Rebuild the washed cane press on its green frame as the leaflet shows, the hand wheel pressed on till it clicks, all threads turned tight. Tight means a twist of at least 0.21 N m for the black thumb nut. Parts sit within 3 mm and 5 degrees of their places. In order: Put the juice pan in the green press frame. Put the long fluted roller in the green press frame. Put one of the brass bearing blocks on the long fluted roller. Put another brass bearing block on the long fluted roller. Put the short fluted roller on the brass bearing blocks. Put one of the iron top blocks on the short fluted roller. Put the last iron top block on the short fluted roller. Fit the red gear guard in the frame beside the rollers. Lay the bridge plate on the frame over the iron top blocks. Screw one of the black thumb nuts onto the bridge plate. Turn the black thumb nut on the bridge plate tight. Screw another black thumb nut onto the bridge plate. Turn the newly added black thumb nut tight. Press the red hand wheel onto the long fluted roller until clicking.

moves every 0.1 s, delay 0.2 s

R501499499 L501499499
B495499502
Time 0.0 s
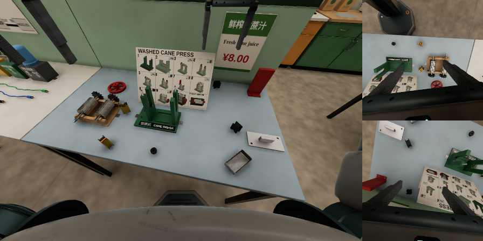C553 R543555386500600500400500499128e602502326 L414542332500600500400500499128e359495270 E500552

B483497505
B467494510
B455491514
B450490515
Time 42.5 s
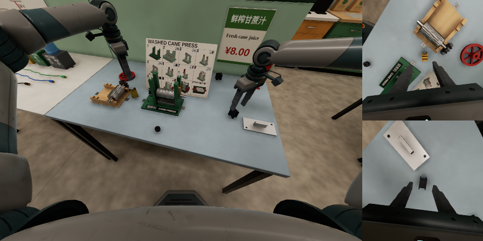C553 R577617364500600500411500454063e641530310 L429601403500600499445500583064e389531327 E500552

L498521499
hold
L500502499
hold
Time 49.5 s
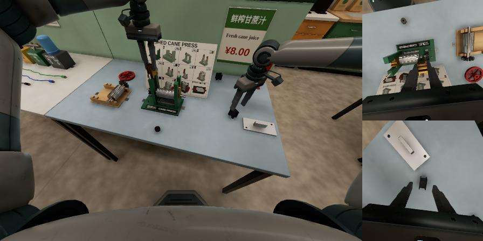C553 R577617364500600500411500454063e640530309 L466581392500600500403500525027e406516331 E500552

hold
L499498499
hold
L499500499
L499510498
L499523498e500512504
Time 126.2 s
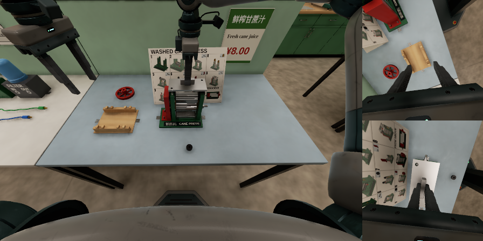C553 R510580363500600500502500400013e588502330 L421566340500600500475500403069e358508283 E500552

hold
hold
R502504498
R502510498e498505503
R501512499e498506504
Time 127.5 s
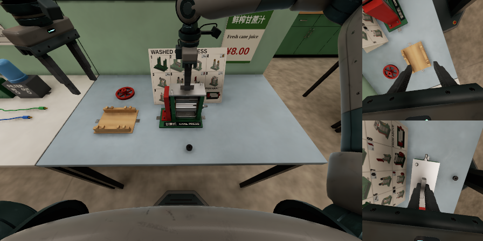C553 R510586363500600500501500400013e588505332 L420567340500600500475500403069e357508283 E500552

R501500499500500500500
hold
hold
hold
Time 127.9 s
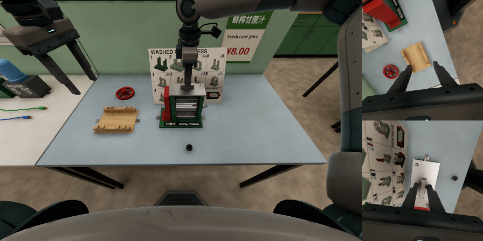C553 R510586363500600500501500400030e588505332 L420567340500600500475500403069e357508283 E500552

R502487498
R502474498500499500503
R501462499500498500500e498485492
R501461496500496500505e498484491
R502475482500490500500e503488492
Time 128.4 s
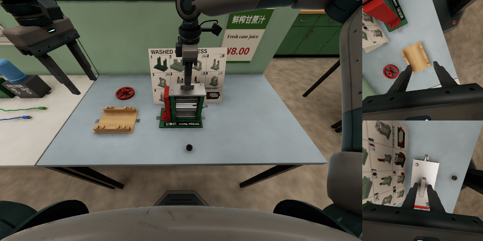C553 R510583363500600500502500400034e589504331 L421567340500600500475500403069e357508283 E500552

R503494465500485500505e510495494
R505513452500481500500e515502497
R505522446500479500506e514506499
R505527443500479500500e512508501
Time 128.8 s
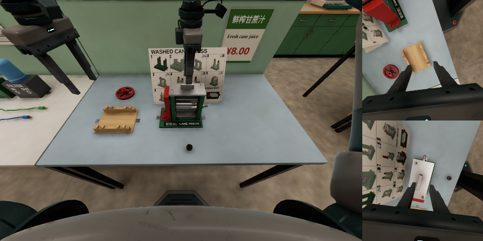C553 R510573358500600500512500401044e590499328 L421566340500600500475500403069e358508283 E500552

R504529443500479500500e508509502
R504531445499479500500e505510504
R504534448499478500506
R504538452499478500500
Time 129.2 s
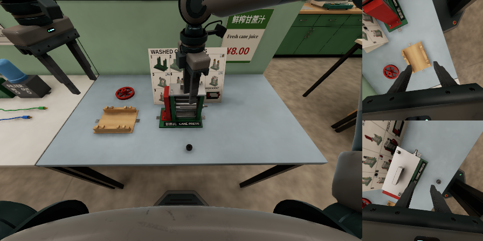C553 R511582339500600501536501407050e594500328 L420566340500600500475500403069e357508283 E500552

R504542457499478500503
R504547464499478500500
R503552471499478500503e488532518
R502556479499479500500e487536519
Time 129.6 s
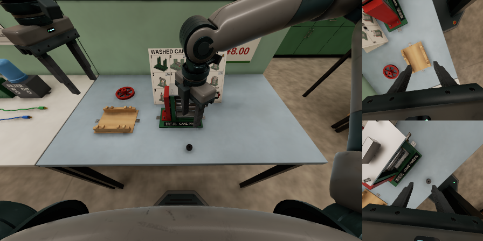C553 R512595322500600501560500420059e594505331 L420566340500600500475500403069e357508284 E500552

R502556485500481500500e488539519
R502548491500484501500e489536514
R501536495500488501500e493529510
R501521498
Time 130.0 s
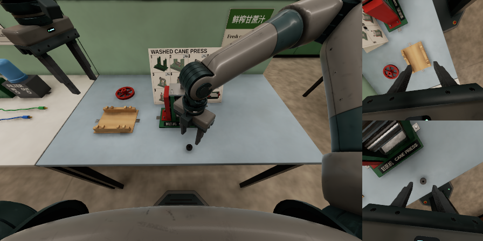C553 R513614314501600500578500437062e589517337 L420566340500600500475500403069e358508284 E500552

hold
hold
hold
R501511499
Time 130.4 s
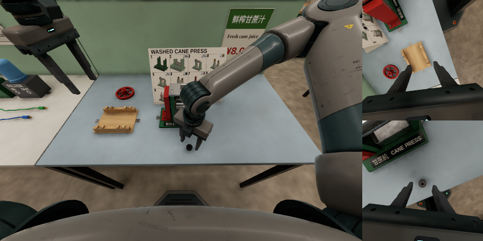C553 R513624313500600500584500446062e587524339 L421566340500600500475500403069e358508283 E500552

R500522499
R500528499
R500525499
R501516498
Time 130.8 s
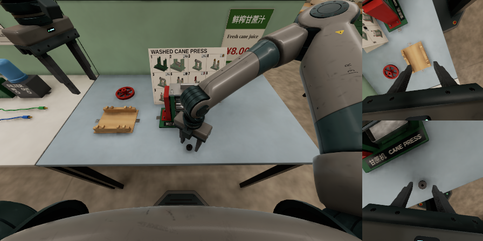C553 R513629313500600500584500446062e587527341 L420566340500600500475500403069e358508284 E500552

hold
R501502499
R501500499501500500460
R501499500500500500460
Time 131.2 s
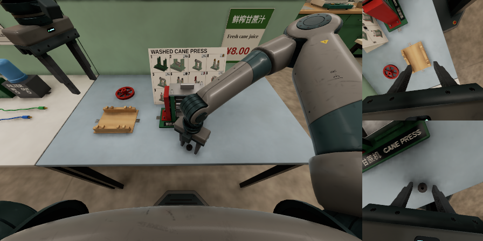C553 R513634313500600500584500446062e585533342 L421566340500600500475500403069e358508283 E500552

R501499499500500500460
R501499499500500500471
hold
hold
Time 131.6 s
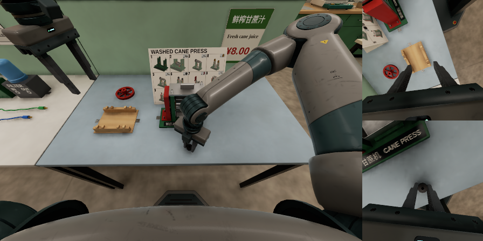C553 R513634313500600500584500446028e585533342 L421566340500600500475500403069e358508283 E500552

hold
hold
R500499499
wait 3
R500485499500498500500
R501470499500495500500
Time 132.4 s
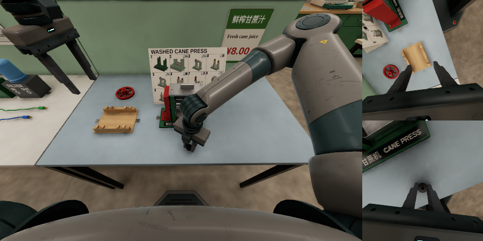C553 R513634313500600500584500446028e585533342 L421566340500600500475500403069e358508284 E500552

R501452500500490500500
R501441500500485500500
R502436504500481500500e515454482
R503436509500478500500
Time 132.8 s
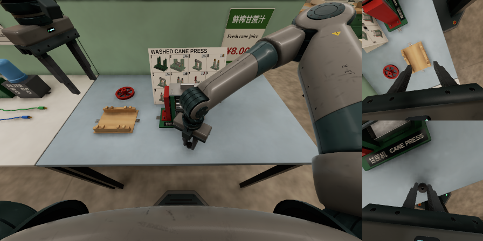C553 R513626313500600500587500451028e587526340 L421566340500600500475500403069e358508283 E500552

R506441520500477500500
R509448531500477500500
R512455543500477500500
R514461551500478500500
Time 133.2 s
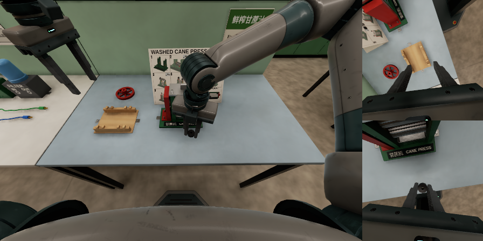C553 R514604317500600501596500474028e593512334 L421567340500600500475500403069e358508284 E500552

R515464555500478499500e518501493
R515466555500478499500e512501495
R514466555501477500500e507501497
R514466555501477500500e504502499
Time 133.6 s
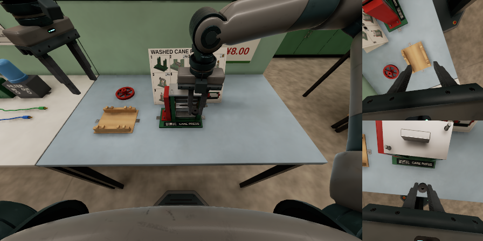C553 R518590333500600500600500500028e602511330 L420567340500600500475500403069e357508284 E500552

R515466556501477500500e500502501
R515468555501478500500e496502503
R514478550501479500500
R512492543501481500500
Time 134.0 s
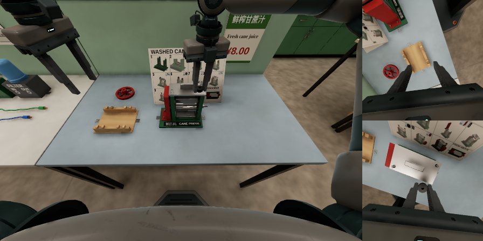C553 R522578353500600499596500528028e604511329 L420566340500600500475500403069e357508283 E500552

R508509528502486499500
R505520514
R502518503501497500500
R501510499
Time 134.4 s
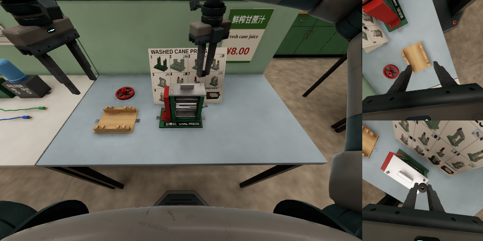C553 R526574369500600499587501549028e602514331 L420567340500600500475500403069e357508283 E500552

hold
hold
hold
R500504499501500500500
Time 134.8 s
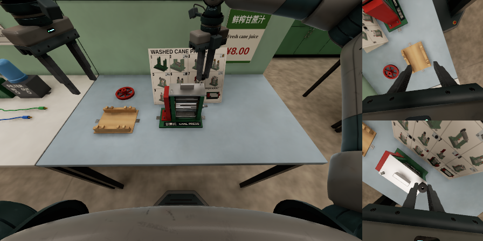C553 R526578370500600500586500551028e603517332 L420566340500600500475500403069e357508283 E500552

R500508499
R500511499e498504502
R501511499
R501511498
R501511499
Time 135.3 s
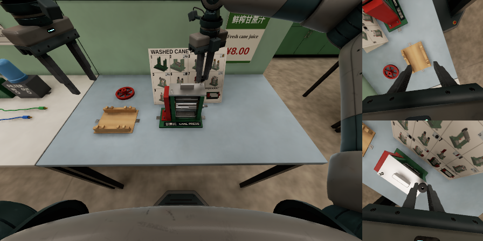C553 R526581370500600501586500551028e603518332 L420566340500600500475500403069e357508283 E500552

R501508499
hold
hold
hold
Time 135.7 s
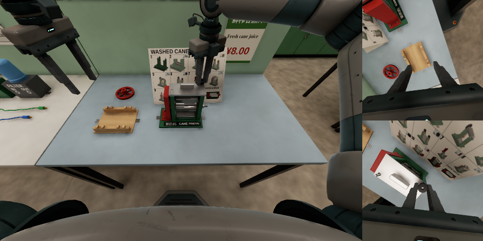C553 R526584370500600500586500551028e603519333 L420566340500600500475500403069e357508283 E500552

R500501499500523500500
R500501499500546500500e496492499
R500501499500562500500
R500501499500567500500e495486497
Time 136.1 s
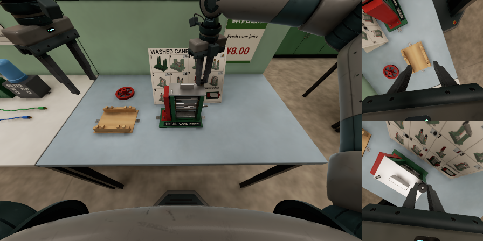C553 R526584370500600500592500539028e603519333 L420566340500600500475500403069e357508283 E500552

R500501499500568500500
R500501499500568500500e495485496
R500501499500568500500
R500501499500568500500e494485496
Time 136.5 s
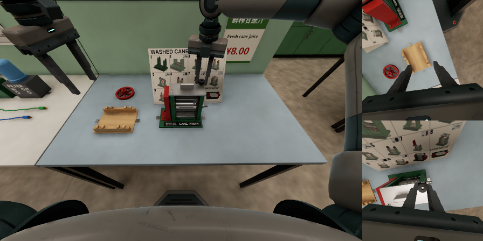C553 R526584370500600500592500462028e602514332 L420566340500600500475500403069e357508284 E500552

R500501499500569500500
R500501499501569500500e493484495
R500501499501569500500
R500501499501568501500e492482494
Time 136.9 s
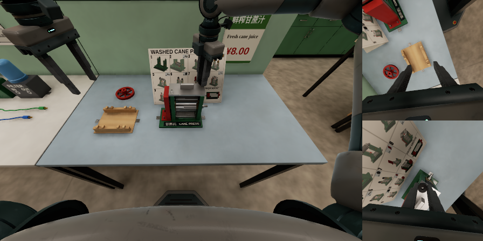C553 R526585370500600500535500406028e601509330 L420566340500600500475500403069e357508284 E500552

R500500499501568501500
R500500499501568500500e490480493
R500500499501568500500
R500500499501568500500e488480492
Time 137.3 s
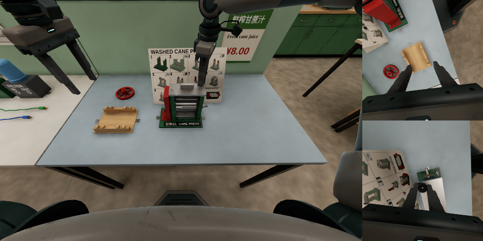C553 R526585370500600500455500411028e599503327 L420566340500600500475500403069e357508284 E500552

R500500499501568500500
R500500499501568500500e485478491
R500500499501568500500
R500500499501568500500e481477490
